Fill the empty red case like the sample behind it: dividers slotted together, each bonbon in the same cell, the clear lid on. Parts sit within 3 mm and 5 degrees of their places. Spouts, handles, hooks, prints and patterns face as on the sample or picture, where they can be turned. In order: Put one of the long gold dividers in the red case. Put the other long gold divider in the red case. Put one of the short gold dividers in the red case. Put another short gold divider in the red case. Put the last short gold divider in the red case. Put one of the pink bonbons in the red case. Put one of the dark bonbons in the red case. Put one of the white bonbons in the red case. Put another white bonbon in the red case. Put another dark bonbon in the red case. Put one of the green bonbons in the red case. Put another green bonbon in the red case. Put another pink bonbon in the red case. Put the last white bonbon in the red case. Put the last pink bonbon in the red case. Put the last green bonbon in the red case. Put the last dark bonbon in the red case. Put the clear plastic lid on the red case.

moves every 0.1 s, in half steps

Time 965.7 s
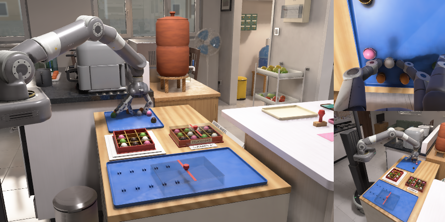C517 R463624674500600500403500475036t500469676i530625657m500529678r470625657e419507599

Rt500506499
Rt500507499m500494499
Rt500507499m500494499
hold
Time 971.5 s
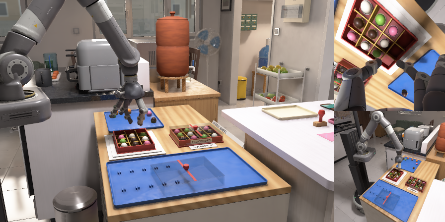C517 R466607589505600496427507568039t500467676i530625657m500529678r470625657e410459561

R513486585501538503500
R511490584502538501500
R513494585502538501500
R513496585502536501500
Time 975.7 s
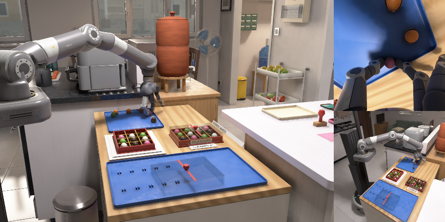C517 R477624671500600499539501592027t500475676i530625657m500525677r470625657e414517606

R498444472500502500500
R496438442500504500500
R493454413497504501500
R491470399496504503500e477414470
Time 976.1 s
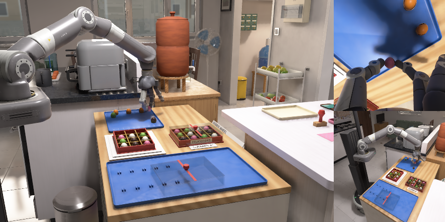C517 R476613660500600499541501591026t500475676i530625657m500525677r470625657e410499602

R492480393495506502500
R491490390495506502500
R493494391496504503500
R493496391496504503500
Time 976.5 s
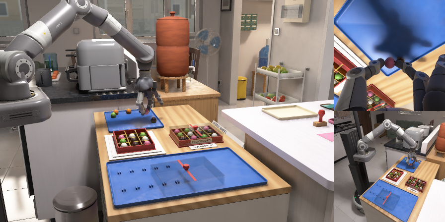C517 R474610633498600498544503590026t500475676i530625657m500525677r470625657e408484594

R493498391495506502500
R492500393495506502500
R492502393496506503500
R493502391497506501500e501468467
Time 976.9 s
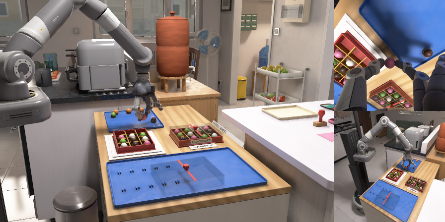C517 R473610609497600496548505587026t500475676i530625657m500525677r470625657e408474585

R492502393497504501500
R493504404496504503500
R494508419
R498506452
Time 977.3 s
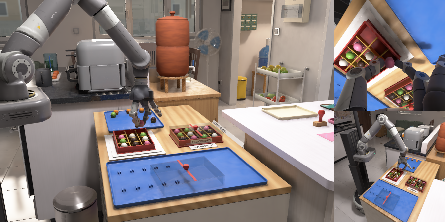C517 R471611589496600494551507586026t500475676i530625657m500525677r470625657e410469577

hold
hold
R501500503498500499500
R500500500
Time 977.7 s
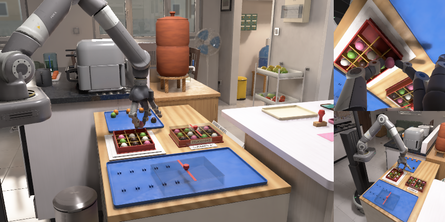C517 R471611589496600494550507586026t500475676i530625657m500525677r470625657e410469577

hold
R500500500
hold
R500510500
R500526500
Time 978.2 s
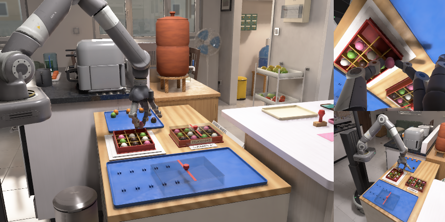C517 R471612589496600494550507586026t500475676i530625657m500525677r470625657e410469577

R500530500
hold
hold
hold
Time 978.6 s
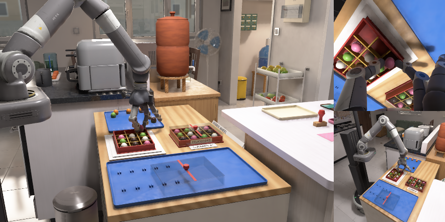C517 R471616589496600494550507586026t500475676i530625657m500525677r470625657e412471578

hold
Rt500497499m500499500
Rm500499500
Rm500499500
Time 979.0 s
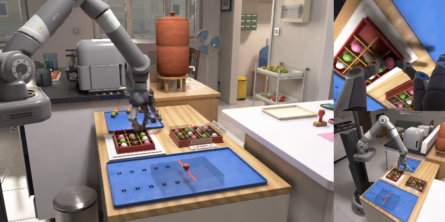C517 R471616589496600494550507586029t500473676i530625657m500525677r470625657e412471578

Rt500497499
Rt500496499
Rt500496499
Rt500494501m500501500
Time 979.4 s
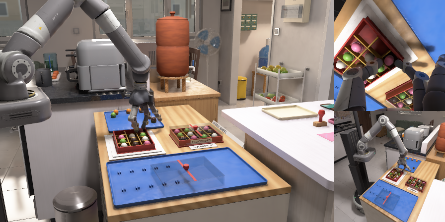C517 R471616589496600494550507586031t500470675i530625657m500525677r470625657e412471578

Rt500494501m500501500
Rt500496501
hold
Rt500500501
Rt500501500
R499498502t500504500m500504501
R493484514
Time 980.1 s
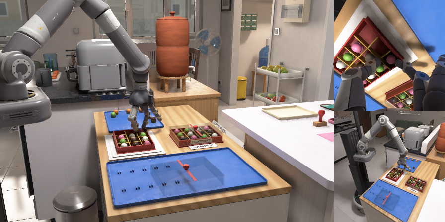C517 R471616589496600494550507586037t500465676i530625657m500526677r470625657e412471578

R481472533500502500500t500503500
R465476559500506500500
R455490578500510500500
R453498588501514498500e454508537
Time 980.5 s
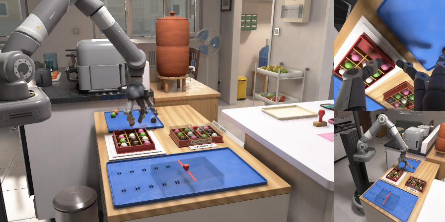C517 R465611601496600494554507584037t500468676i530625657m500529678r470625657e405469582

R451498587503514499500e454510537
R450498585503514499500
R452498585503514499500
R450500589503512499500
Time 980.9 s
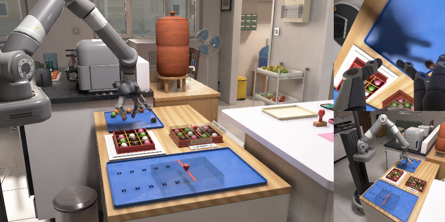C517 R454611620497600496563505577037t500468676i530625657m500529678r470625657e395472589

R450500589503512499500
R449502586503514499500
R451502587504514497500
R451502587504514497500e456526534
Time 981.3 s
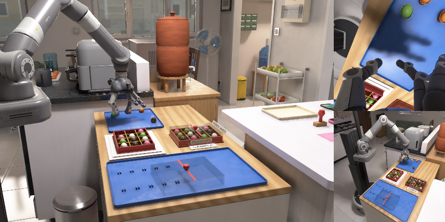C517 R444611637498600497570504571037t500468676i530625657m500529678r470625657e387476596

R451502587503514499500
R452506585501512498500
R453510584502512496500
R457516575504510497500
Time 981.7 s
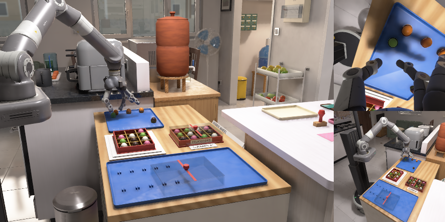C517 R432613658499600498578502563037t500468676i530625657m500529678r470625657e378483603

R467520560503506499500
R484514532
R495506511
hold
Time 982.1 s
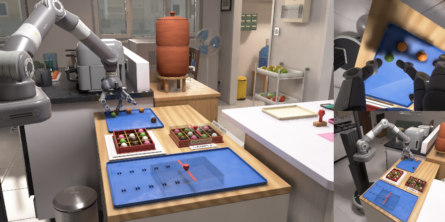C517 R427616667500600499580501560037t500468676i530625657m500529678r470625657e375488607

hold
R500520500
R498538499
R498540499
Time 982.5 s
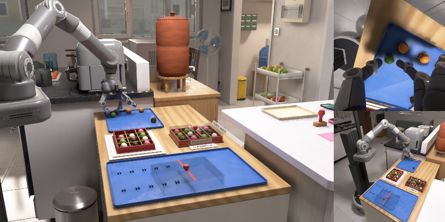C517 R427620667500600499580501561037t500468676i530625657m500529678r470625657e376490608

R500528500
R501514498
hold
R500500500
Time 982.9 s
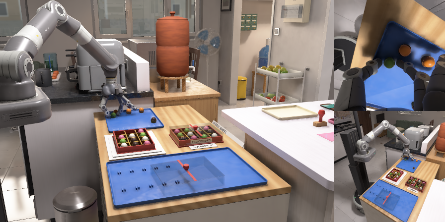C517 R427624667500600499580501561037t500468676i530625657m500529678r470625657e377493609

hold
Rt500504501m500498501
Rt500506500m500494499
Rt500506499
Rt500507499m500494499
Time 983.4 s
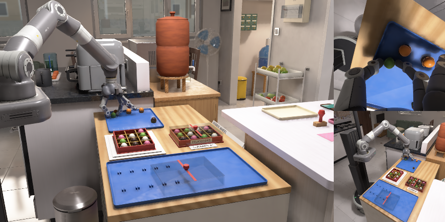C517 R427624667500600499580501561030t500473676i530625657m500525678r470625657e377493609

Rt500507499m500494499
Rm500494498
hold
hold
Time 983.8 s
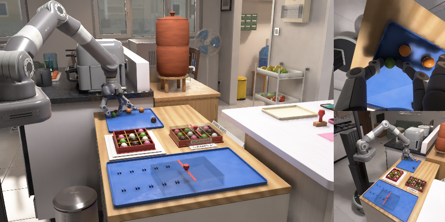C517 R427624667500600499580501561027t500475676i530625657m500525678r470625657e377493609

hold
hold
R504474493
R508448480500498500500e495462479
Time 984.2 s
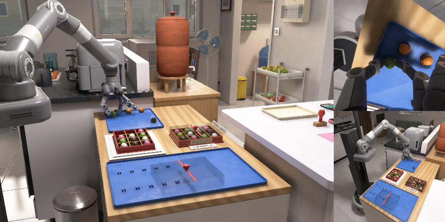C517 R428620666500600500579500561027t500475676i530625657m500525678r470625657e377491608

R520444452499494502500e502450470
R529456425499490502500e515444463
R536470413498488504500e524446458
R537478406498486504500e527454460
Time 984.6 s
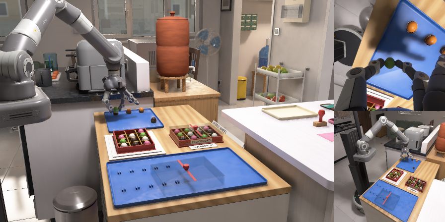C517 R434612649498600499574502567027t500475676i530625657m500525678r470625657e379479600

R537486406496486503500
R537492406497486501500
R537496406497486501500
R538498405496488503500
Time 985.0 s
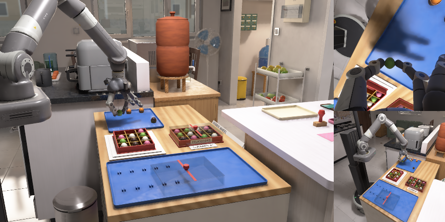C517 R441610631498600498567503574027t500475676i530625657m500525678r470625657e386471592

R539500406496488503500
R538500407497486501500
R537500406497486501500
R537500406497488501500e530488473
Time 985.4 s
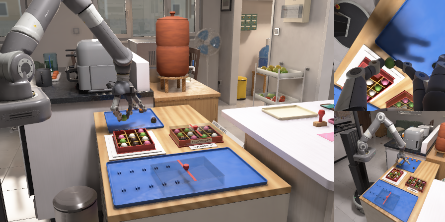C517 R450610608497600496558505581027t500475676i530625657m500525678r470625657e394466583

R538500407496488503500e530490473
R538502409495488502500
R534506416497490501500
R527508430498492499500
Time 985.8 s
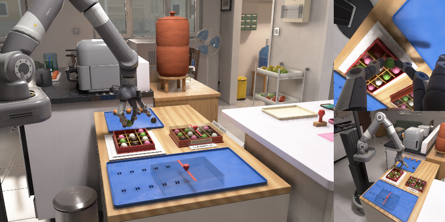C517 R457611591496600494552507585027t500475676i530625657m500525678r470625657e402464577

R515506458
hold
hold
hold
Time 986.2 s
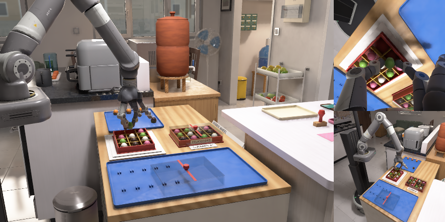C517 R459611586496600494550507586027t500475676i530625657m500525678r470625657e404464575

R500518500
R501532498
R503524499
R500508500
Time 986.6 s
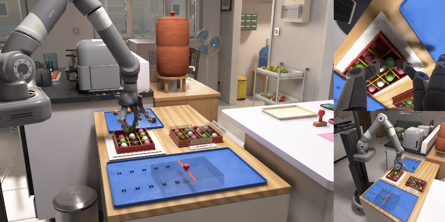C517 R460616586496600493551508586027t500475676i530625657m500525678r470625657e406466577

hold
hold
Rt500496500m500499500
Rt500497499m500499500
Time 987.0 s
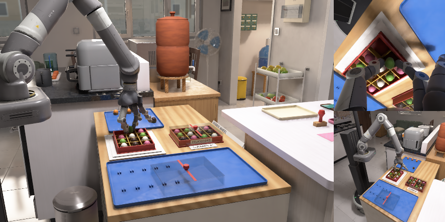C517 R459616586496600493551507586029t500473676i530625657m500525678r470625657e406466577

Rm500499500
Rt500497499
Rt500496499
Rt500496500
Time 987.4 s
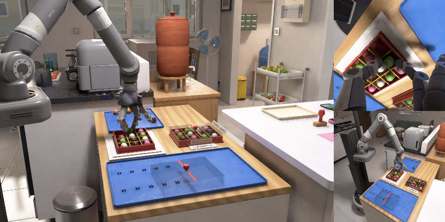C517 R459616586496600493551507586032t500470675i530625657m500525678r470625657e406466577

Rt500494500m500501500
hold
Rt500497501
hold
hold
